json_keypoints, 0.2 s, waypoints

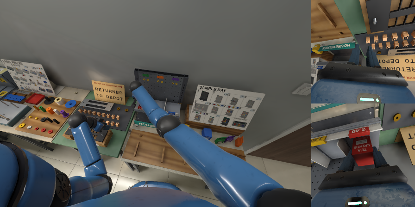R 670 148 242, 35 -5 -94, 13 99 0, 54. L 451 359 216, 35 -23 -91, 53 85 -1, 24. Base. Camera 106 6 925, 62 5 -78, 8 -100 0
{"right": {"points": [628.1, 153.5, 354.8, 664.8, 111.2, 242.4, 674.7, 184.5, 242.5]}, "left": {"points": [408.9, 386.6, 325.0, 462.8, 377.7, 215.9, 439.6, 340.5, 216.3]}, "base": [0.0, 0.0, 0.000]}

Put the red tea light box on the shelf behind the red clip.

{"right": {"points": [626.9, 153.6, 354.0, 664.1, 104.4, 242.1, 675.6, 191.7, 242.1]}, "left": {"points": [408.8, 386.5, 325.1, 462.7, 377.6, 216.0, 439.5, 340.4, 216.4]}, "base": [0.4, 0.7, 0.000]}
